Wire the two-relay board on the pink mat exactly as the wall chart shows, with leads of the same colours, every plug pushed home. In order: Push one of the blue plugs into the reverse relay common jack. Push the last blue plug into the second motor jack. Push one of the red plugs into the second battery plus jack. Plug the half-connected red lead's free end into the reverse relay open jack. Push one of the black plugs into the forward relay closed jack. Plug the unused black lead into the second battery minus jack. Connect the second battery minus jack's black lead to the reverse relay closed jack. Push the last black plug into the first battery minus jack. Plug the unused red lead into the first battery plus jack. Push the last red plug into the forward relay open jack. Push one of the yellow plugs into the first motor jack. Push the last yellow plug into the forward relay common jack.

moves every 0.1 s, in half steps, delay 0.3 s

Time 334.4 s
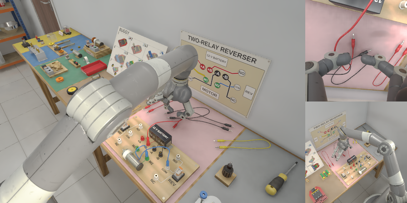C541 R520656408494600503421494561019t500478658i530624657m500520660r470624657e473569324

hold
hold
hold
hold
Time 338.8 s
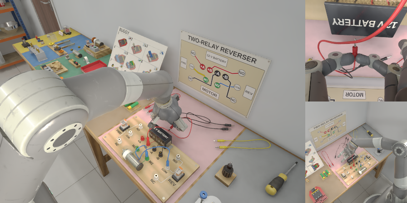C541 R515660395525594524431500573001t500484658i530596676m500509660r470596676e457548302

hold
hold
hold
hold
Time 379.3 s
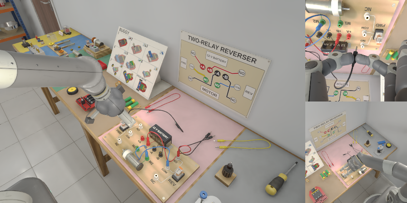C541 R463638383529593524432502573001t500484659i530602674m500508660r470595676e391532293

R490560499
R498558499t500514491i500505497m500483490
R500544500
R500530500
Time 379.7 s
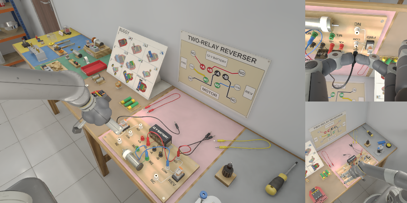C541 R456650382530592526432502573001t500484659i530602674m500509660r470595676e388533294

hold
R500504500
hold
R500500500
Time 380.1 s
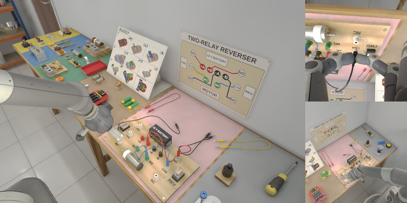C541 R456655382530592526432502573001t500484659i530607671m500509660r470595676e394532296

R500500500499500497500
R498504499498500493500
R497510501495500488500
R497516501494500486500
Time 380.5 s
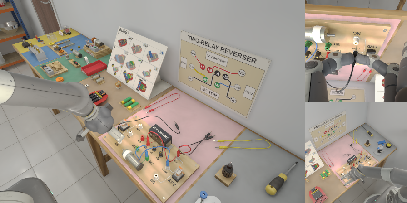C541 R456655382531592525432503573001t500484659i530607671m500509660r470595676e394532297

R497520501495500488500
R500518500498500493500
R500516500
R498514499
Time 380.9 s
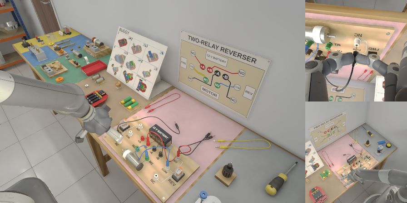C541 R455659382539589522432511573001t500484659i530607671m500509660r470595676e395532299

R500510500
Rt500514490m500483491
hold
hold
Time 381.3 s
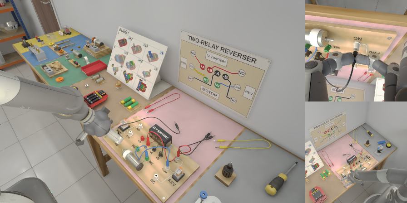C541 R455661382540589522432512573001t500484659i530607671m500509660r470595676e399532301

Rt500509495m500490495
Rt500501499m500498499
Rt500499500m500501500
Rt500497500m500503500
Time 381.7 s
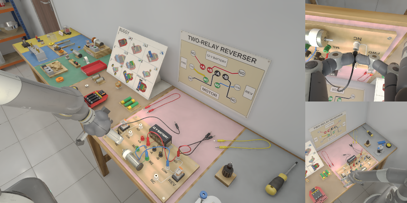C541 R455661382540589522432512573001t500484659i530607671m500509660r470595676e399532301

Rt500496500m500504500
Rt500494500i500506496m500508500r500510495
Rt500498499i500507495r500519490
Ri500513490r500522486
Rr500514490
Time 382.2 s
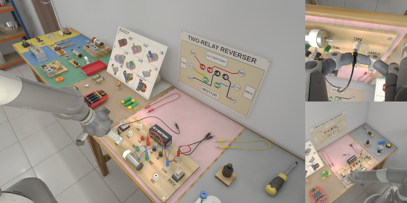C541 R455661382540589522432512573007t500481659i530607671m500512660r470595676e399532301

Ri500509493r500509492
Rr500511491
Ri500504496
R500498500499500502500i500503497r500507494
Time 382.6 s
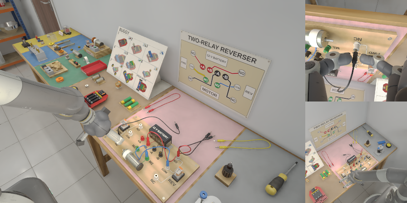C541 R455661382540589522432512573014t500480658i530619662m500517660r470614666e399532301

R500496500498500506500r500504497
R504492501494500513500
R508488502486502525500i500501499r500501499
R509486505480504536500
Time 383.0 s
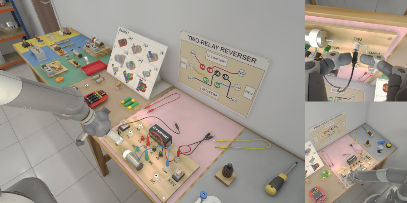C541 R455661382538590522432511573014t500480658i530624658m500518660r470624658e400532300

R511486506476504543500e628512505
R510486503479502540500e633522504
R510490503484502531500e601522505
R504494501490500518500e563518507
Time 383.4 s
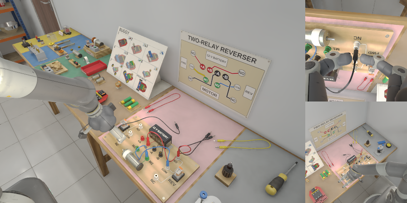C541 R456659382520597511432506573014t500480658i530624657m500518660r470625657e418533301

R499498502496500507500
hold
hold
hold
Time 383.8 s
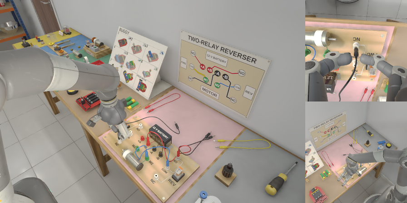C541 R457657383500600500431500573014t500480658i530625657m500518660r470625657e433536301

R502498501t500505500m500495500
hold
Rt500505500m500495500
R501500503t500504500m500495500
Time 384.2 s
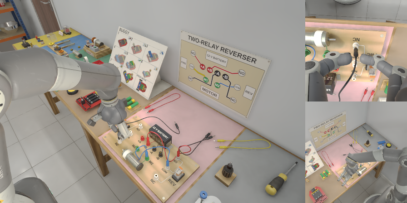C541 R457656383500600500432500573010t500482658i530625657m500515660r470625657e433536302

Rt500504500m500495500
R500500500t500504500m500495500
Rt500504500m500494500
R499502497t500505499m500497499
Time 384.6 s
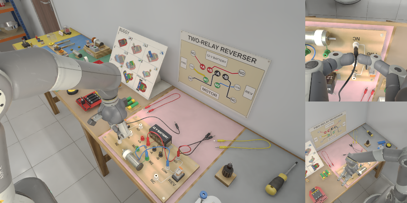C541 R457656383500600500432500573001t500486658i530625657m500510661r470625657e433536302

R498506499t500503498i500499501m500493496r500499501
R498512499t500503498i500497503r500497503
R499518497t500503498i500496504
R499522497i500495504
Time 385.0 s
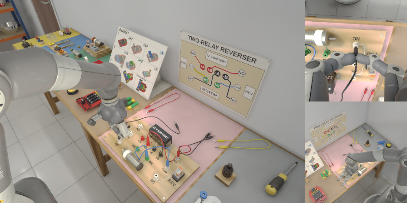C541 R457657383500600501432500573000t500488658i530624657m500509661r470624657e433536302

R499524497i500498502
R501522498r500499501
R501516498i500499501
R500512500497500501500i500500499m500492498
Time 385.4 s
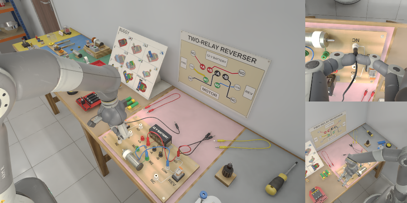C541 R457659383500600501432500573000t500488656i530620661m500509659r470622660e434537302

R500506500t500504500i500499500m500491498r500499501
R500502500i500499501m500491497
Rt500503500i500497502m500493498r500499501
Ri500497502
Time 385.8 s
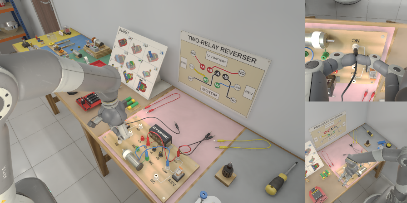C541 R457659383500600500432500573000t500488656i530619661m500509659r470621660e434537302

Ri500499501
hold
R501504498r500500499
R501502498i500501499
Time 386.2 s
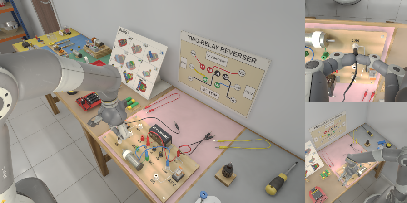C541 R457659383500600500432500573000t500488657i530617663m500509660r470620661e434537302

R500498500
R500496500i500501499r500503498
R500494500i500498502r500504497
R500494500i500496503m500494498r500503498
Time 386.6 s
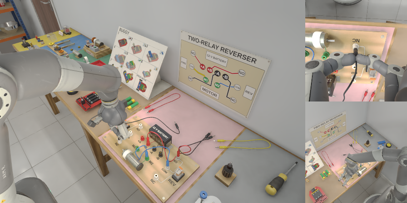C541 R457658383500600500432500573000t500487657i530618662m500509660r470616665e434537302

Rm500494497r500499500
Ri500497502r500497502
Ri500495503r500496503
Ri500495504r500493505
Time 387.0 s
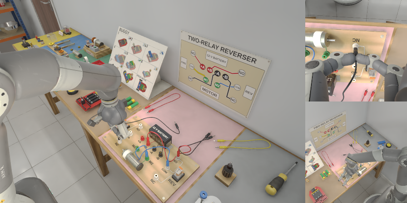C541 R457657383500600500432500573000t500487658i530615665m500509661r470616664e433537302

Ri500494504
R502496501i500496502
Ri500500499r500497501
Ri500498501r500498501
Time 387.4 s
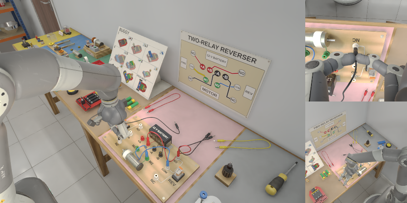C541 R457657383500600500432500573000t500487658i530610669m500509661r470610668e433537302

Rr500497501
Rr500498501
hold
Rt500502499m500496498r500501500
Rt500493504i500507496m500508504r500507496
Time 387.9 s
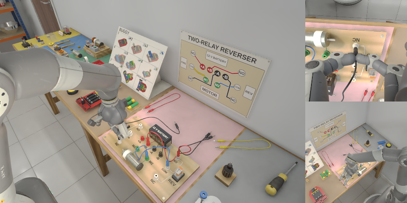C541 R457657383500600500432500573000t500487659i530606671m500509661r470606670e433537302

Rt500476511i500515489m500525510r500514491
Rt500471510i500515489m500532510r500515488
Ri500512490m500525507r500512490
Rm500513502r500505496
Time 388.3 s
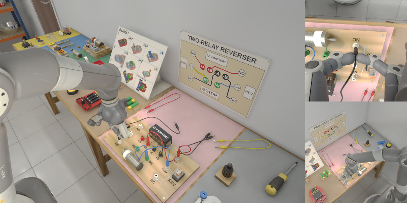C541 R457657383500600500432500573015t500480663i530613667m500518666r470613666e433537302

Rr500503497
Rr500504496
Rt500498500r500502498
R500498500t500498500
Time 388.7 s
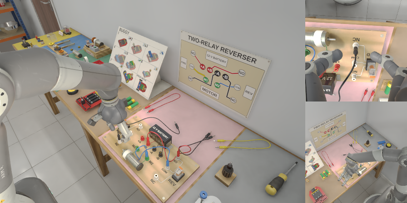C541 R457657383500600500432500573062t500456671i530624657m500542673r470622659e433537302

R500494500
R500486500
R500472500
R500450500
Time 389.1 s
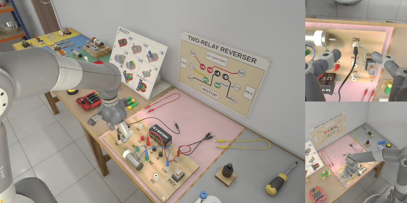C541 R457656383500600500432500573064t500455671i530625657m500543673r470624657e433536302

R500432500500502500500
R504428499500504500500
R518436503500516500500
R537456508500538500500
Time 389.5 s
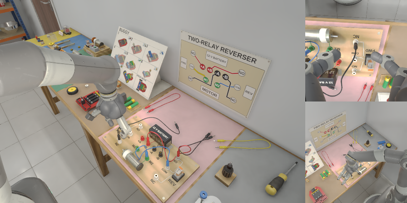C541 R457646383500600500432500573065t500455670i530625657m500543673r470624657e425534300

R560478510499558502500
R577494514499574502500
R587500517498584499500
R587502517498588499500
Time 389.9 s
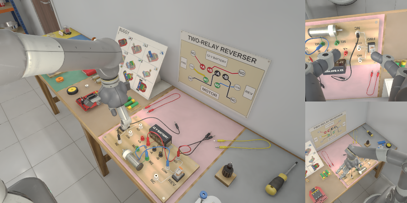C541 R465636384500600500454500589065t500455670i530625657m500543673r470624657e425534300

R587502517500588500500e561526519
R589502517501588498500e557528520
R589502517501586498500
R587502517501586498500
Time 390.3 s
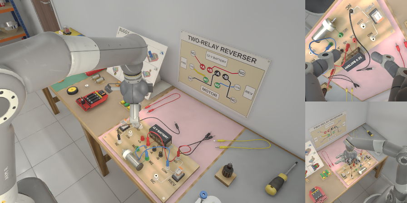C541 R486636388499600499527501596065t500455670i530625657m500543673r470624657e440539305

R587502517501586498500
R587502517501586498500
R587500517501586498500
R587500517501586498500
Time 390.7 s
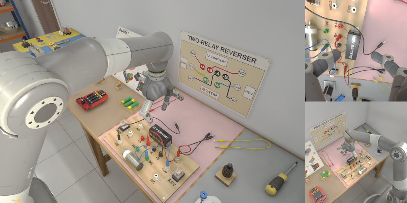C541 R506637392499600499581501559065t500455670i530625657m500543673r470624657e451546312

R587502517501586498500e543544537
R587502517501586498500e544550539
R587504517501584498500e541556544
R583512516501580498500e540562546
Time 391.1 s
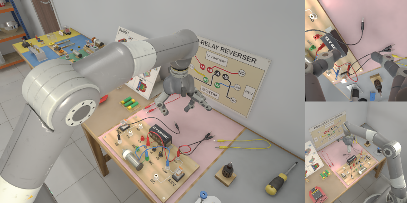C541 R523637395499600500600501504065t500455670i530625657m500543673r470624657e460556321

R575528515501570498500e539566544
R565550512501554498500e537566537
R555566511501542498500e533566529
R549574509501534498500e530564524
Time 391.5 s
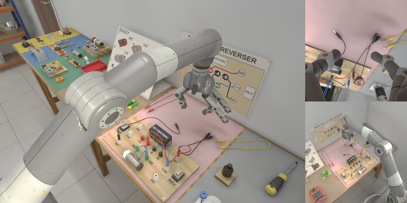C541 R541640399499600500584501446065t500455670i530625657m500543673r470624657e470570331

R541570509501526498500e525558520
R529550507501518498500e519544514
R518530503501512498500
hold
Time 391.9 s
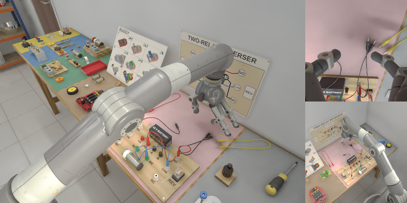C541 R552655401499600500566500425065t500455670i530625657m500543673r470624657e477585337

R502502501
hold
hold
hold
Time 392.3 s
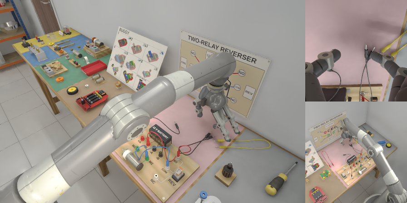C541 R554659401500600500562500421065t500455670i530625657m500543673r470624657e478589339

R500512500
R500526500
R499538502
R501542503
R499536502
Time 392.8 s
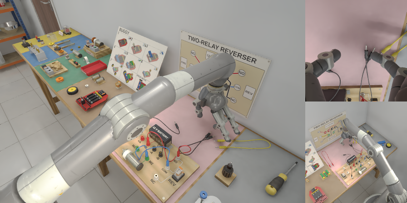C541 R554663401500600500562500421065t500455670i530625657m500543673r470624657e479589338

R494526498
R487512496
R477504493
R471500491
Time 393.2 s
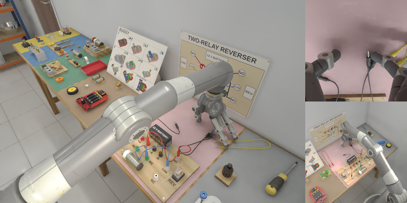C541 R554670401500600500562500421065t500455670i530625657m500543673r470624657e479590338

R470500488
R471500491
R470500495
R470500501
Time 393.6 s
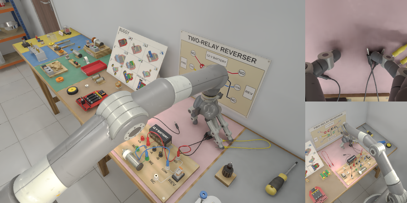C541 R548670400500600500562500421064t500455670i530625657m500543673r470624657e477582334

R470500507
R474500515
R477500520
R480500517
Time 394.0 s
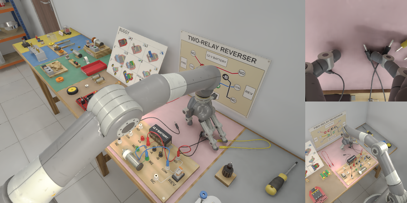C541 R542670400500600500562500421064t500455670i530625657m500543673r470624657e474576332

R486500512
R494500506
hold
hold
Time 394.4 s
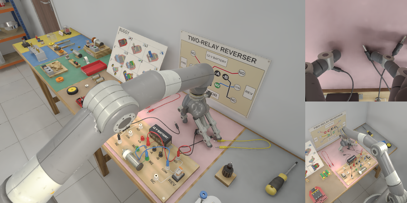C541 R538670403500600500562500421064t500455670i530625657m500543673r470624657e472575334

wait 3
R500502500
hold
hold
R501496498t500505495m500492487
R501488496t500513488m500488488
R504480493500496500500m500492493
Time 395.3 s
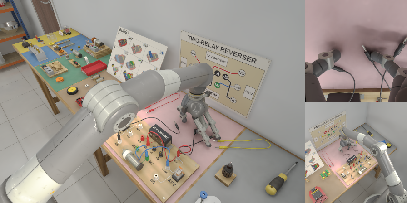C541 R538670404500600500562500421064t500455670i530625657m500543673r470624657e472575334

R505476491498492499500m500506506
R506480489498484499500
R504486489499478497500t500502499e502492486
R504490487499478497500t500502500
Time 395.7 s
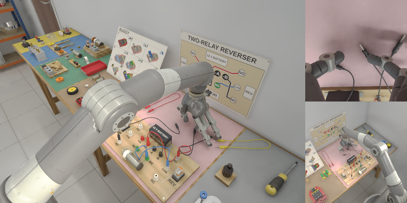C541 R538667402500600499564499423043t500468659i530625657m500534664r470624657e472574333

R504490487497478497500t500505501
R502490488497476497500t500506501
R502490486499476497500t500505500
R505488485498476499500t500505500
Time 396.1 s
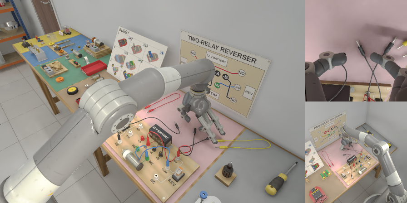C541 R539664400502600499575498434047t500470657i530625657m500540669r470624657e472572331

R504488487499476497500t500508496i500497503m500480494r500497503
R502490488499478497500t500502500i500500501m500497495r500501500
R502490488499480497500m500493492
R503492490499484497500m500497495r500501499
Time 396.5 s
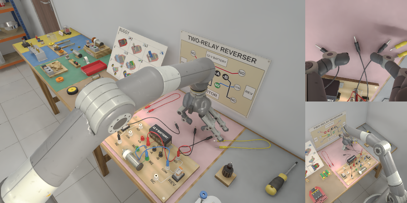C541 R540662397505600498587495451035t500477657i530624657m500536668r470624657e471569328

R502496494498488499500m500493497
Ri500501499m500494499
R501500498m500495500
Rm500495500
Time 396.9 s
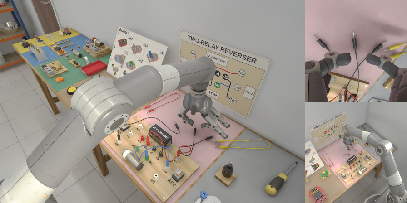C541 R540660395506600498592493462027t500478658i530623658m500528660r470624658e470568327

Rt500504497i500500499m500489495r500500499
R500502500t500501500i500502498m500497500r500502498
R500512500500496500500t500505497i500501499m500491496r500500499
R500524500500490500500t500499501i500503497m500503502r500503497
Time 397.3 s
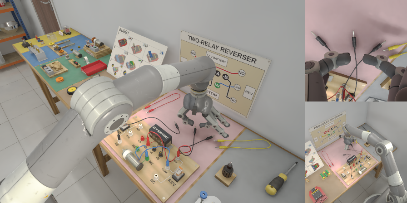C541 R541660394506600497593493463020t500478658i530623659m500522660r470623659e470568326

R501540498500486500500t500498501i500505496r500505496
R503550499501486498500m500505503r500505496
R503546499501490498500i500504496r500505496
R500538500i500501499
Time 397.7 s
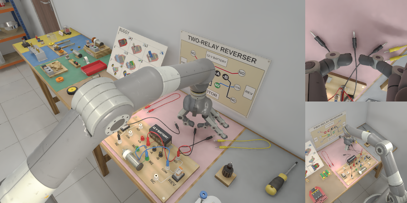C541 R541665394506600497595493469015t500479657i530621660m500518659r470620661e472569326

R500524500r500501499
R500514500e508508494
Re506504494
hold
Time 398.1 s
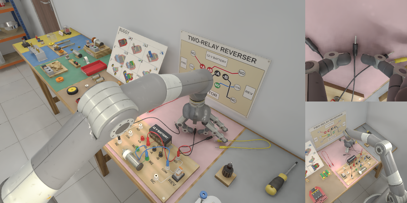C541 R541674394507600498596493473018t500478657i530625657m500520660r470625657e473571327

Rt500499502
hold
Rt500503502m500496500
Rt500504501m500495500
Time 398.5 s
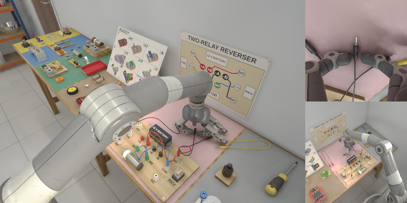C541 R541674394507600498596493473018t500478657i530625657m500520660r470625657e474572326

Rt500504501m500495500
R503506499500500500500t500504500m500495500
Rm500495500
Rt500503500m500495500
Rt500504501m500495500
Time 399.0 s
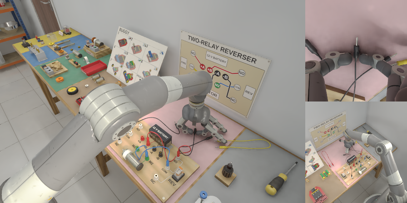C541 R540674394507600498596493473010t500481658i530625657m500515660r470625657e474572326

Rt500501501m500499500
Rt500500499i500499501m500498498r500498501
Rt500502498i500495504m500496496r500496504
R503504497i500493506m500496497r500493506
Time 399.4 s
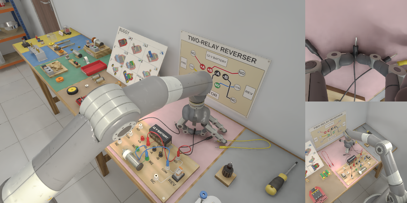C541 R540674394507600499596493473003t500483658i530625657m500510661r470625657e474572326

R503500499i500493506m500496498r500492506
R503492499i500492506m500497500r500493506
R500474500r500493505
R498456499500498500500t500503500i500496503m500496499r500494504
